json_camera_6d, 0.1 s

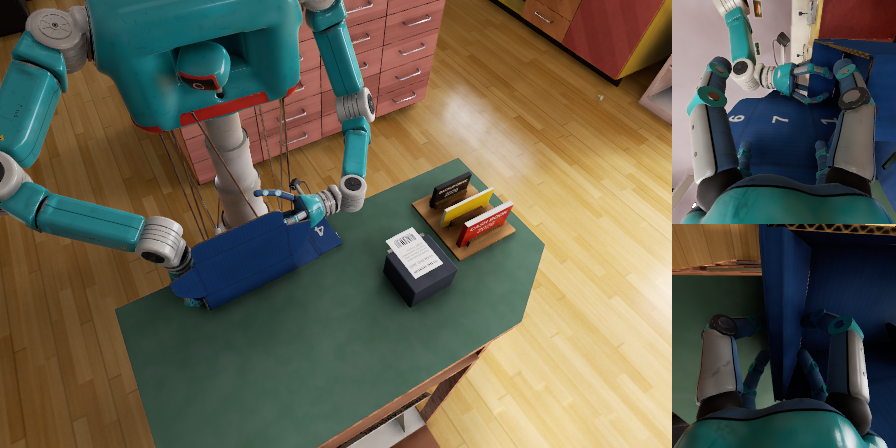R -291 138 993, 15 51 85, 96 13 -24, 49, tips 0 -32 122, 31 0 122, 0 31 122, -32 0 122. L -149 1 988, -87 34 -36, -40 -6 91, 126, tips 0 70 124, 72 0 123, 0 -72 123, -71 0 123. Base. Camera 918, 1 -59 -81
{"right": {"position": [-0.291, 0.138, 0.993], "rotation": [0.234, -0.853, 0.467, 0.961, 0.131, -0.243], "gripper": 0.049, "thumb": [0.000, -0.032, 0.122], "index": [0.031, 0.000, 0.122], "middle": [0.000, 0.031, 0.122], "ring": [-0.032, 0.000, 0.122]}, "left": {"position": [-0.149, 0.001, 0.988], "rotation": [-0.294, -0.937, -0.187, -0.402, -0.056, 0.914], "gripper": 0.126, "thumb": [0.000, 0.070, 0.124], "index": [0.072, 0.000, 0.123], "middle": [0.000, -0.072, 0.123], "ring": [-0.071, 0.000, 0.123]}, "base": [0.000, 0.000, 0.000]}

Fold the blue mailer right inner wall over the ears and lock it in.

{"right": {"position": [-0.291, 0.144, 0.997], "rotation": [0.236, -0.845, 0.480, 0.964, 0.141, -0.227], "gripper": 0.030, "thumb": [0.000, -0.022, 0.120], "index": [0.020, 0.000, 0.120], "middle": [0.000, 0.021, 0.120], "ring": [-0.021, 0.000, 0.120]}, "left": {"position": [-0.146, 0.010, 1.001], "rotation": [-0.300, -0.932, -0.202, -0.401, -0.069, 0.914], "gripper": 0.126, "thumb": [0.000, 0.078, 0.120], "index": [0.072, 0.000, 0.123], "middle": [0.000, -0.072, 0.123], "ring": [-0.091, 0.000, 0.112]}, "base": [0.000, 0.000, 0.000]}
